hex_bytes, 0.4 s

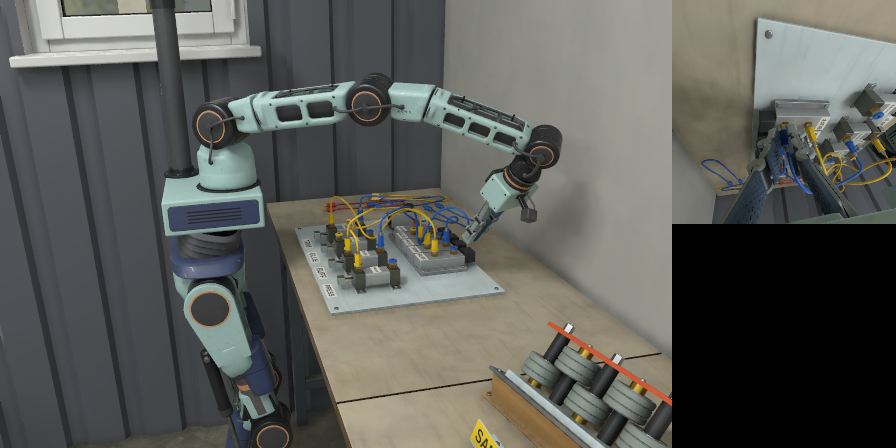R 298 496 1315, -35 81 47, -81 -1 -58, 12. Base. Camera 1454, -1 33 94, 100 3 0

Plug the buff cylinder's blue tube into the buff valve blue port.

74C7EF8807FE7F0825FF1800800800
